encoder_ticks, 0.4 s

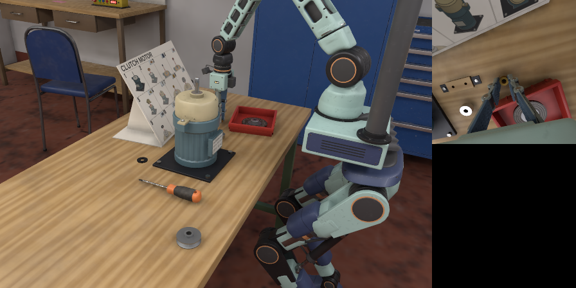R joints 10 37 -4 112 5 32 -17, 471 -101 27, 0 0 -100, -1 -100 0, 22. Torso joints 264. Base. Camera -41 1136 606, 35 -82 -46, -91 -41 4
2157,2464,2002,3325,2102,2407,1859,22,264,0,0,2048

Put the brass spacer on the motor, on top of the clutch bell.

2124,2355,1991,3329,2088,2511,1894,0,264,0,0,2048
